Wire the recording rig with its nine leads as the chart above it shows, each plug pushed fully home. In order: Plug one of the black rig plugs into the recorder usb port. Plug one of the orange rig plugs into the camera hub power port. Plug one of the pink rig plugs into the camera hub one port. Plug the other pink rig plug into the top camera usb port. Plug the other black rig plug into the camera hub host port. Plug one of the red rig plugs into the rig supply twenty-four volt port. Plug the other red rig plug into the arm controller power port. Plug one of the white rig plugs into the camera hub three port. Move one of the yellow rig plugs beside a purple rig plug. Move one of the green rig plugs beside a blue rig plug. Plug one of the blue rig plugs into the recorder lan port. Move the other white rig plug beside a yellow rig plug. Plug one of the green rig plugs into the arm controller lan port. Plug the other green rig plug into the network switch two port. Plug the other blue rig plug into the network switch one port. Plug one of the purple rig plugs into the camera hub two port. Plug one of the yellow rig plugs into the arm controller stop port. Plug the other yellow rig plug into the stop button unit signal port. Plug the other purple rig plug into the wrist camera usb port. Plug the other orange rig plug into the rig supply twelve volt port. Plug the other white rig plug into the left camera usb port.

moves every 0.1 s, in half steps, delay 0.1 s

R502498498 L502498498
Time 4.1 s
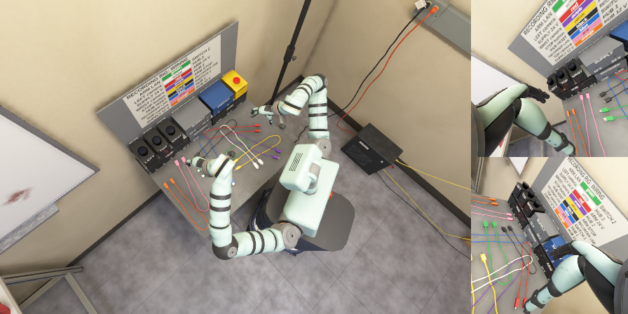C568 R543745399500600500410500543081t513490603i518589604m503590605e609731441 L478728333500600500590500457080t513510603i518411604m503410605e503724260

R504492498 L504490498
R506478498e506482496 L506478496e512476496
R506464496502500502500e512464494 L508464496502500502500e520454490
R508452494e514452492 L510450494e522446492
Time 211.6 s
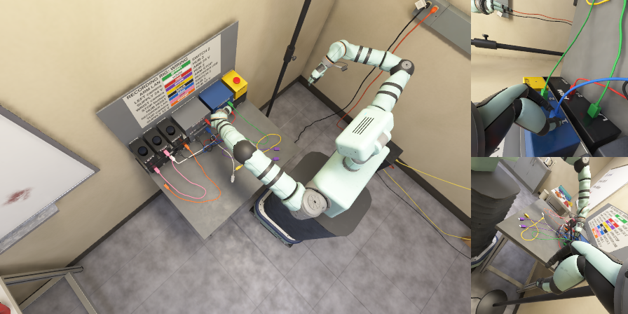C568 R615762465500600500416500446013t512521605i513557605m505536562e696707445 L496786431461581544427502432006t514474604i513448606m506463553e519709343

Lt500502500i500499500
Lt500504500i500496500
Lt499504500i500495499m500501504
hold
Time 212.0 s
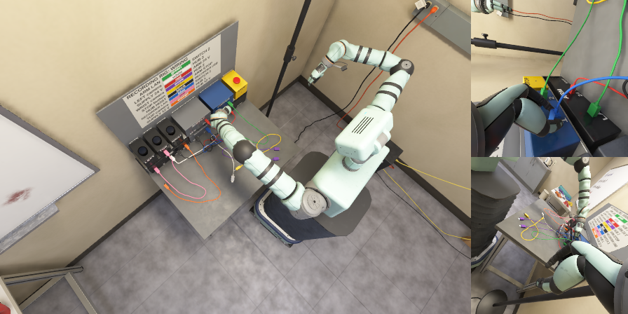C568 R615762465500600500416500446013t512521605i513557605m505536562e696707445 L496786432461581543427502431009t514476604i513446606m506463553e519709343

Lt499501500i500498500m500500505
Lm500500505
L506488492m500500505
L512476486i500501500m500500502e494482484
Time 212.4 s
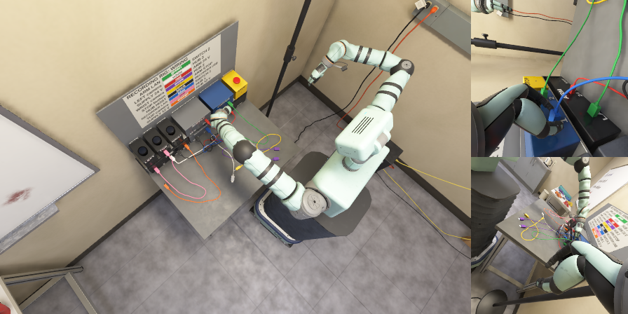C568 R615762465500600500416500446013t512521605i513557605m505536562e696707445 L496786431461581543427502431013t513479604i513442605m506464559e519709343

Re496504504 L522468472m500500502e490470472
L534468458e486462460
L549472443
L563478429
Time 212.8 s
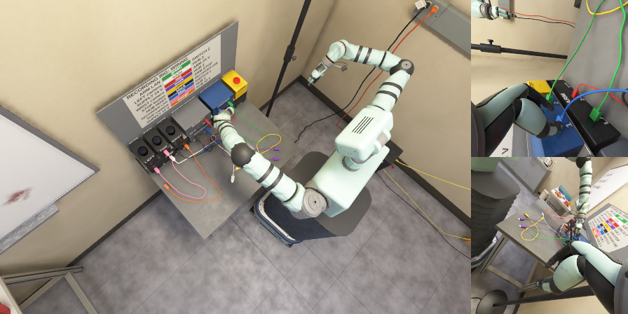C568 R615762465500600500416499446013t512521605i513557605m505536562e696707445 L500781426461581544427502431013t513479604i513443605m506464562e517702336

L563482431
L551486443
L532492466
hold
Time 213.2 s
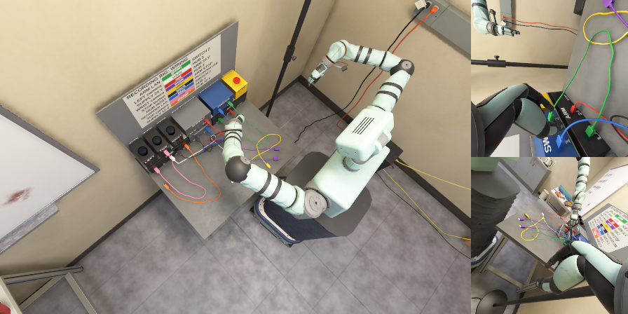C568 R615762465500600500416499446013t512521605i513557605m505536562e696707445 L513777413461581544428502431013t513479604i513443605m506464562e512696321

hold
hold
hold
B499503495
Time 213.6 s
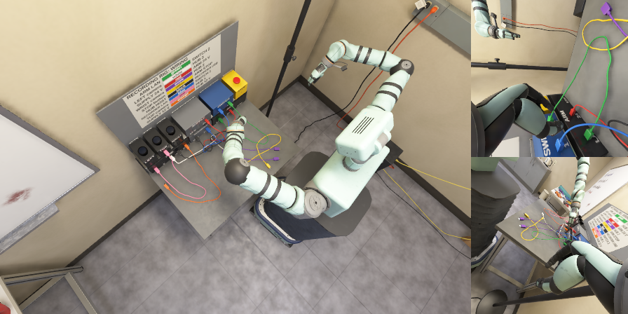C568 R615762466500600500416499446013t512521605i513557605m505536562e696707445 L514777412461581543427502431013t513479604i513443605m506464562e512696320

B497511486
B495520474
B494529462
B493537452
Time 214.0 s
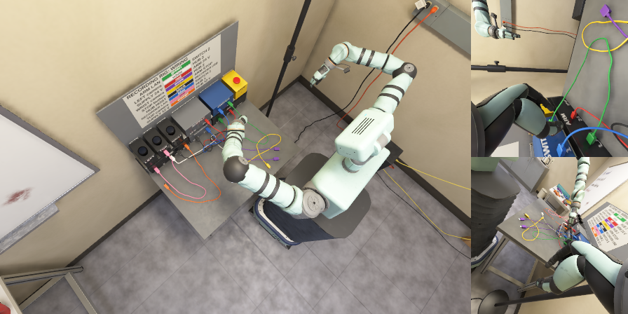C568 R619763462499600499414499450013t512521605i513557605m505536562e699707438 L516777413463581545424502435013t513479604i513443605m506464562e509696320

B491544443
B490549435
B490554429
B489557426
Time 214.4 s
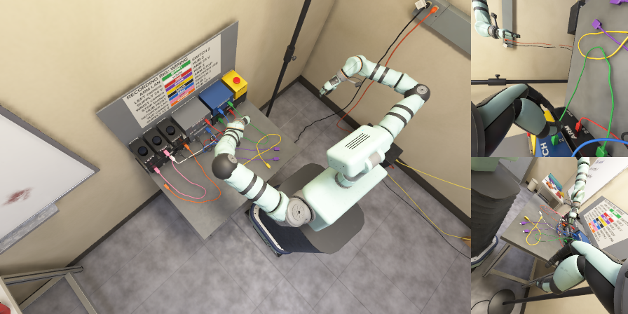C568 R631762445500600500406500465013t512521605i513557605m505536562e706707408 L521777414471581551414502448013t513479604i513443605m506464562e499696325

B489558424
L498498496 B489558424
B489557426
B490554430
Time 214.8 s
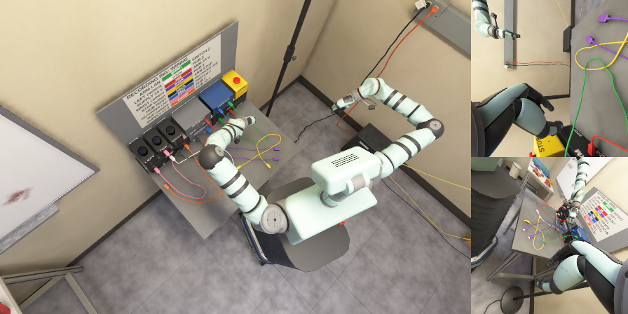C568 R643762420499600500401499487013t512521605i513557605m505536562e707707367 L529777415484581556405502469013t513479604i513443605m506464562e487696333

B491549436
B491543443
B492536453
B494528463
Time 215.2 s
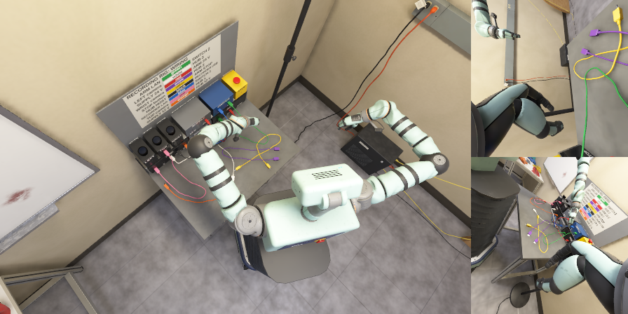C568 R648762397500600500400500507013t512521605i513557605m505536562e701708332 L535777414495581558401502489013t513479604i513443605m506464562e478696343

B496519474
B498510486
hold
hold
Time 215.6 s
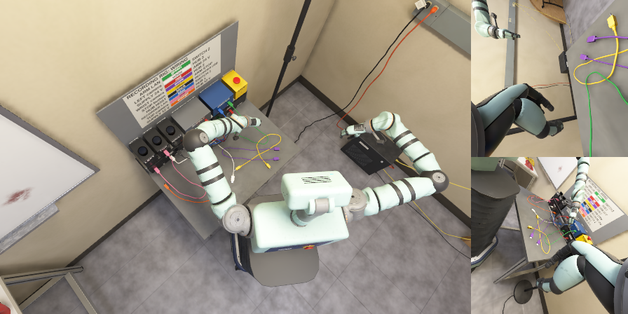C568 R648762386500600500401500516013t512521605i513557605m505536562e696708318 L537777414500581558400502497013t513479604i513443605m506464562e475696347

hold
hold
hold
hold
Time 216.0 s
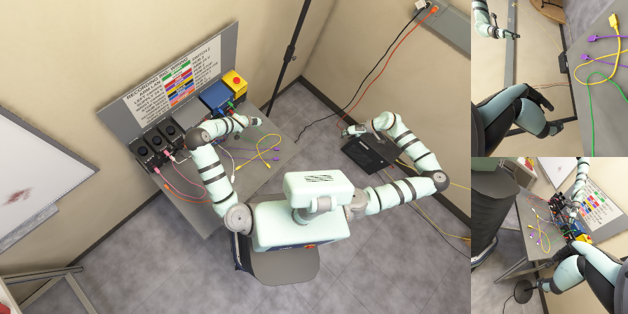C568 R650762387499600500401499516013t512521605i513557605m505536562e696707318 L538777414500581558400502497013t513479604i513443605m506464562e475696347

hold
hold
hold
hold
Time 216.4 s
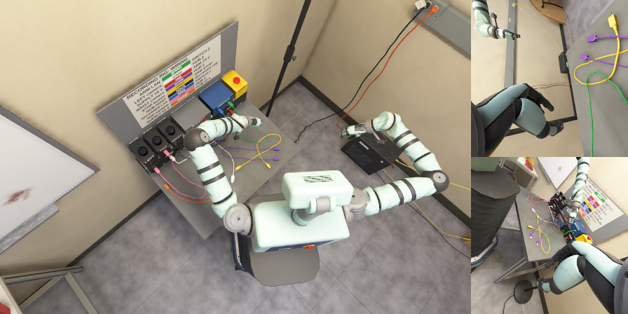C568 R649762387500600500401500516013t512521605i513557605m505536562e696707318 L538777414500581558400502497013t513479604i513443605m506464562e475696347

L512510480500516500500
L526526464500534500500
L537540452500548500500
L547546443500556500500
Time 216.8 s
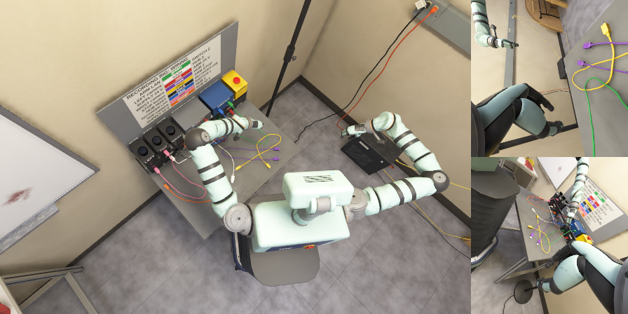C568 R649762387500600500401500516013t512521605i513557605m505536562e696707318 L541780410507581558400502510013t513479604i513443605m506464562e475697348

L549548439500560502500
L549548441500560502500
L551550439498560500500
L549548441498560500500
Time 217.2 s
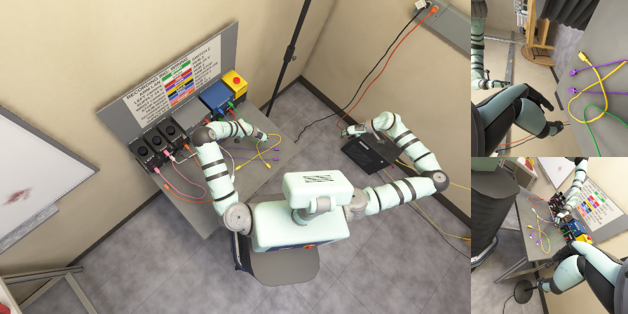C568 R649762387500600500401500516013t512521605i513557605m505536562e696707318 L553791398530581550414501551013t513479604i513443605m506464562e482704354

L545544445500560502500
L543542450500560502500
L539538456500560500500
L536532462500558500500
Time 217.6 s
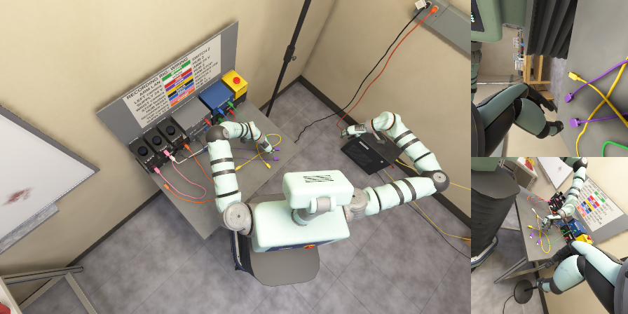C568 R649762387500600500401500516013t512521605i513557605m505536562e696707318 L565802385549582530446500584013t513479604i513443605m506464562e494712360

L528524468500548500500e562530509
L520516476500536502500e552522505
L510508486502520500500e530512502
Le510504500
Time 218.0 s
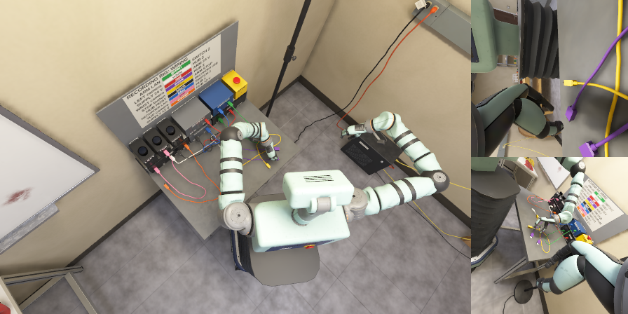C568 R649762387500600500401500516013t512521605i513557605m505536562e696707318 L571808378556582510481500598013t513479604i513443605m506464562e507719362

L498496498500500500500
hold
hold
L500514498
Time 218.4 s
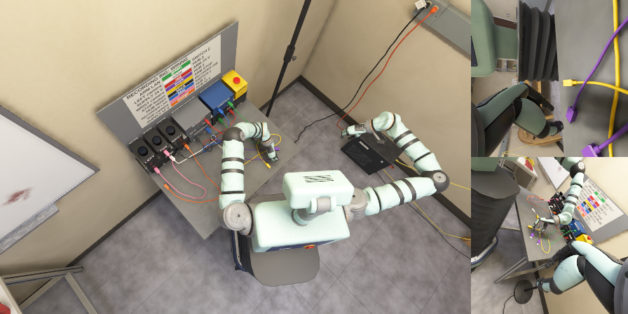C568 R649762387500600500401500516013t512521605i513557605m505536562e696707318 L572808378556582509484500599013t513479604i513443605m506464562e508719362

L500530498
L498534498
L498532496
L498524498
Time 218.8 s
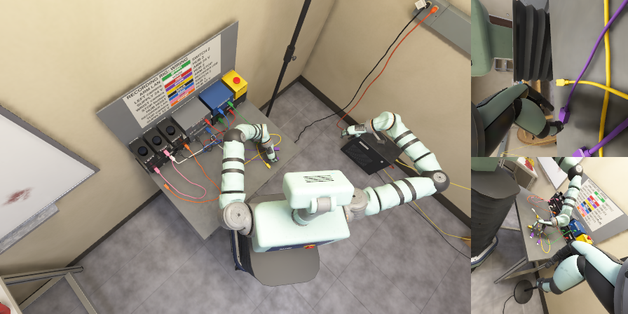C568 R649762387499600500401500516013t512521605i513557605m505536562e696707318 L572814378556582509484500599013t513479604i513443605m506464562e509724362

L498516498
L498506498
hold
hold
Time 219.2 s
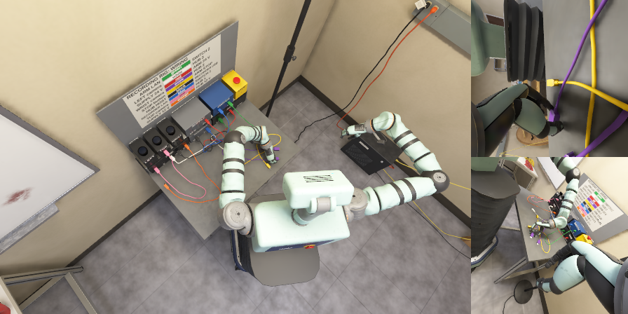C568 R649762387500600500401500516013t512521605i513557605m505536562e696707318 L572818378556582509484500599013t513479604i513443605m506464562e510728362

Lt500499500i500503500
Lt500496500i500505500
hold
Lt500497500i500505500
Lt499497500i500505500
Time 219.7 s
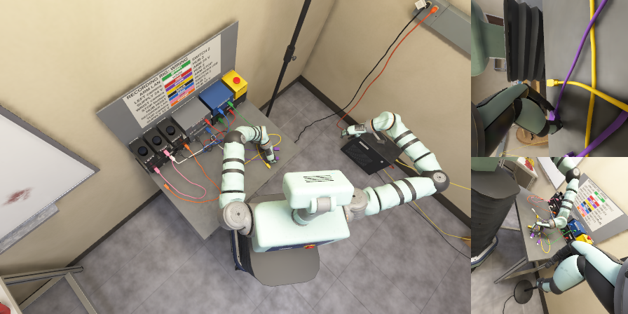C568 R649762387500600500401500516013t512521605i513557605m505536562e696707318 L572818378556582509484500599007t513476604i513447606m506464562e510728362

Li500502500
Lt500495499i501506498m500500499
Lt501489496i502512495m500500498
Lt502483494i503517493m500500497
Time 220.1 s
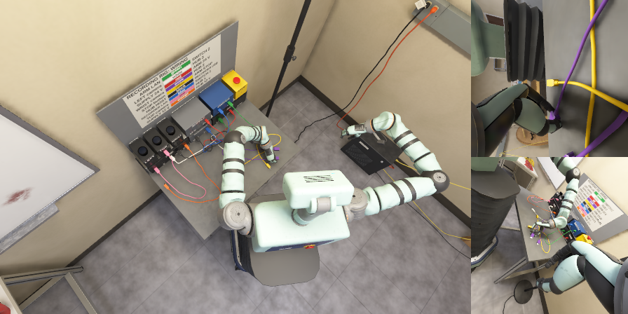C568 R649762387500600500401500516013t512521605i513557605m505536562e696707318 L572818378556582509484500599006t512475604i513449605m506464562e510728362

L496486496500498500500m500500497
L490472494500494500500m500500497
L474458490502488500500m500500497
L456450487500480500500
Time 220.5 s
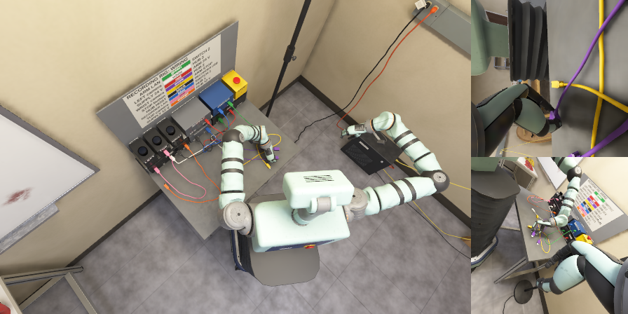C568 R649762387499600500401499516013t512521605i513557605m505536562e696707318 L569813377556582513478499598005t513474604i513450605m506464558e505722362

L436444481500470498500m500500497
L422444477500462498500
L414452471498460500500
L410462467498462500500m500500498e405454455
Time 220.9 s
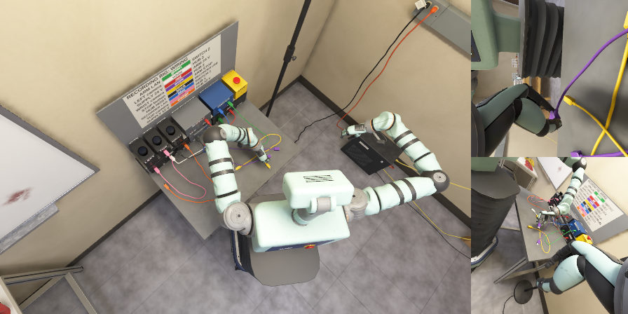C568 R649762387499600500401499516013t512521605i513557605m505536562e696707318 L556803374552582526456499590005t513474604i513450605m506463555e490712358

L408472467500462500500
L406480465498462500500
L404484463498464500500m500499499
L404486461500464500500
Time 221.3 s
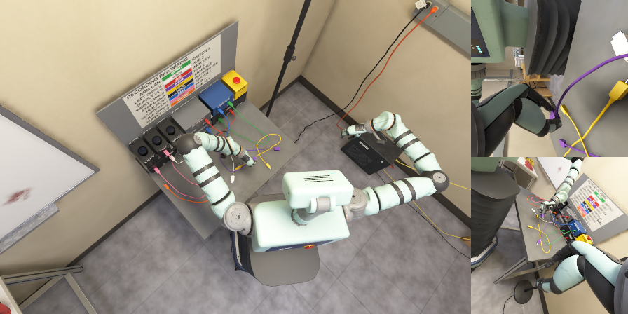C568 R649762387499600500401499516013t512521605i513557605m505536562e696708318 L533798366541582541430500571005t513474604i513450605m506463554e462703341

L404484463500464500500
L404484463498464500500e421498395
L406486463498462500500e425506381
L406488463500462500500e439508375
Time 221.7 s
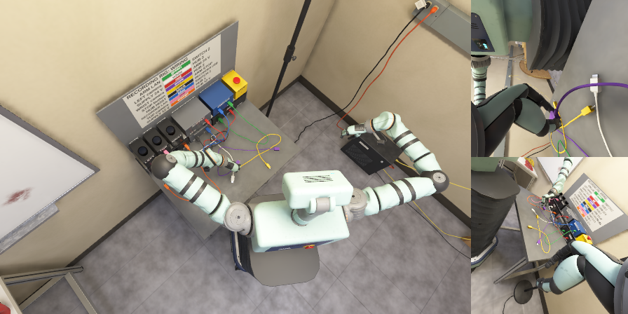C568 R649762387499600500401499516013t512521605i513557605m505536562e696708318 L514795359530582549414500552005t513474604i513450605m506462553e448702324

L406490461500462500500e452512369
L406494459498462500500e462524356
L408496459498460500500
L408498459498458502500e496538354
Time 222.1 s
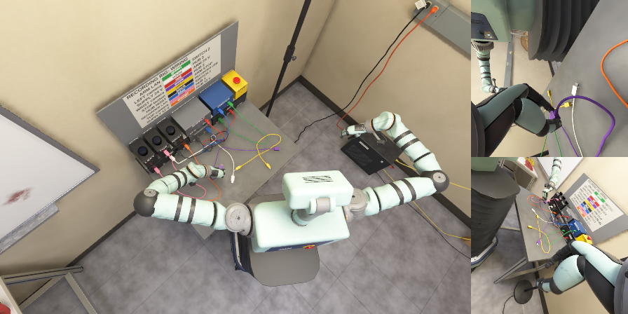C568 R649762387499600500401499516013t512521605i513557605m505536562e696707318 L493793351515581556403501524005t513474604i513450605m506462553e437705294

L406500459498458502500e511522374
L404500457498460502500t503484494e523504396
L406500457500460502500e527490418
L406502461500458502500e527486434
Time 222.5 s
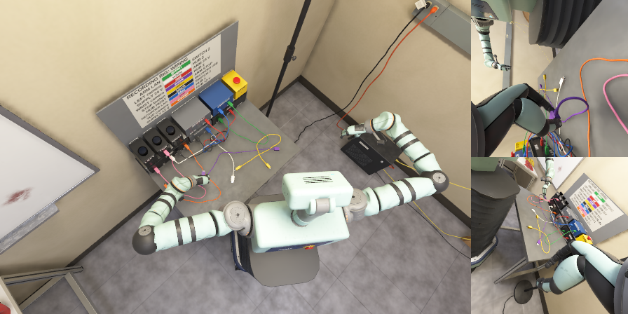C568 R649762387500600500401500516013t512521605i513557605m505536562e696708318 L473793342497582557400501494005t513474604i513450605m506462553e438710265

L406508471498454502500e521490456
L408516483498452502500e514502472
L412526501500450500500e502518488
L418534515500450500500
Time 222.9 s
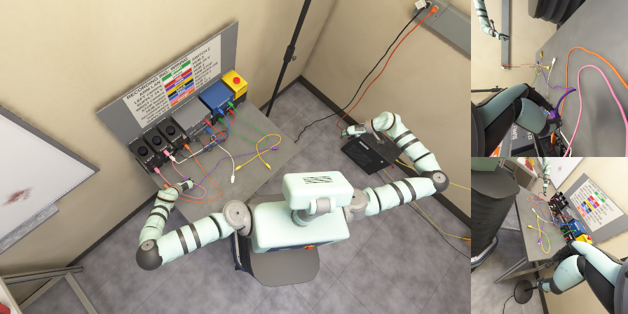C568 R649762387500600500401500516013t512521605i513557605m505536562e696708318 L452796337477582552409500460005t514474604i513450605m506462553e443709254

L440528519500462502500
L464516516502478502500e490512516
L476510516502486502500e486496532
L478510516500486502500e485486544
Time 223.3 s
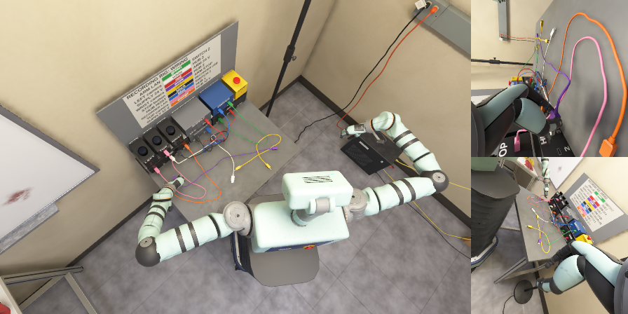C568 R649762387500600500401500516013t512521605i513557605m505536562e696708318 L439802341465582546421501439005t514474604i513450605m506462553e441714256

L478512516500486502500e485484550
L474518530502490504500
L469522546506492506500t500484495
L469522548506494506500
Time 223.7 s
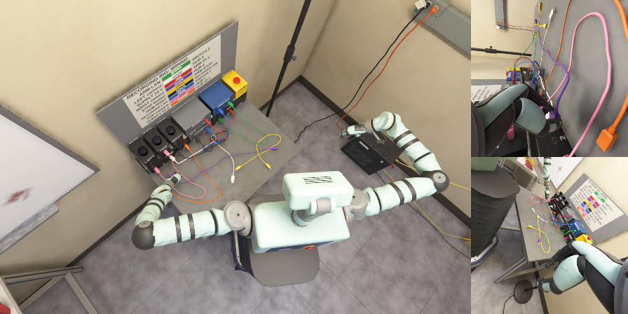C568 R649762387500600500401500516013t512521605i513557605m505536562e696707318 L434806347460581544426500432005t514474604i513450605m506462553e437710269

L474518540504498504500
L484514524e495510544
L490508512i503517494e498508526
L494502502e498506512
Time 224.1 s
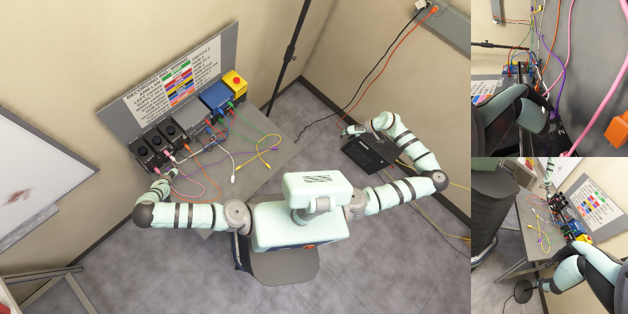C568 R649762387500600500401500516013t512521605i513557605m505536562e696707318 L429811355458579545427500431005t514474604i513450605m506462553e435711285

L500498500500500502500e500502506
hold
Lt501483495i503518493
hold
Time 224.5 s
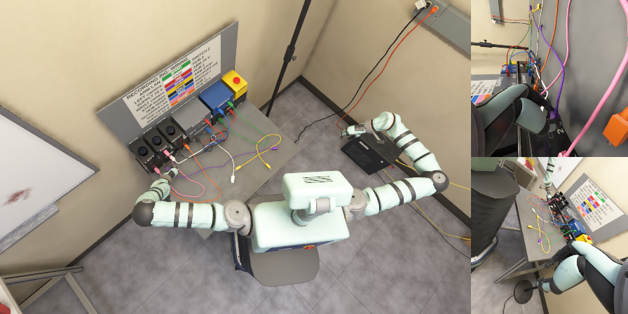C568 R649762387500600500401500516013t512521605i513557605m505536562e696708318 L429811355457579545427500431005t514474604i514450606m506462553e435711287

L498496502
L492496510502500498500
L488496516
L486496518502500498500
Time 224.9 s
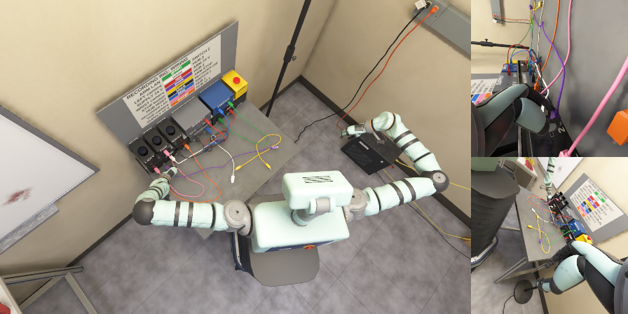C568 R649762387500600500401500516013t512521605i513557605m505536562e696708318 L428811357458579545427501431005t514474604i515450606m506462553e435711288

L486494518e498508510
L488496514e498508506
L488498508t501482494i502519492e498508504
L492498506e500504508
